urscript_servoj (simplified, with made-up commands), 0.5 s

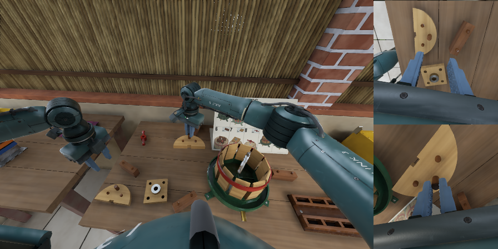R joints 84 0 -87 58 -97 88 -91, 538 35 168, 1 1 -100, 52 85 1, 13. L joints 99 81 -102 128 89 -87 -56, 336 329 196, 0 0 -100, 97 -22 0, 40. Torso joints 441. Base. Camera 114 8 578, 76 7 -64, 9 -100 0
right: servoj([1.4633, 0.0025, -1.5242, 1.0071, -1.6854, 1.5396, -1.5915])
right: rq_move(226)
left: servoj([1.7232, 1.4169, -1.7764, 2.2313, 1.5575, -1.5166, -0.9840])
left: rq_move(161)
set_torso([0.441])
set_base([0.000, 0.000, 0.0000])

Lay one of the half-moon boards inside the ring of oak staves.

right: servoj([1.5767, 0.3545, -1.4506, 1.3241, -1.5947, 1.6839, -1.5922])
right: rq_move(255)
left: servoj([1.5099, 1.4337, -1.8468, 2.2550, 1.3530, -1.3210, -0.0459])
